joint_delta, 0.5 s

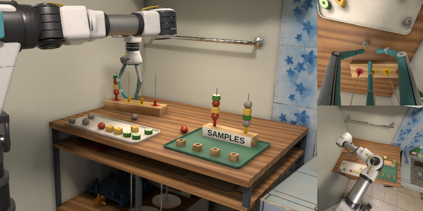R joints 76 96 -80 96 90 -83 0, 385 -697 103, 0 -1 -100, 100 1 0, 42, tips 0 -27 199, 24 14 199, -24 14 199. Torso joints 327. Base. Camera -1031 156 501, 79 -56 -26, -57 -82 2

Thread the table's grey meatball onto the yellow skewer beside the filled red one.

R467534466533504568500501t500500500i500500500m500500500 B500500500
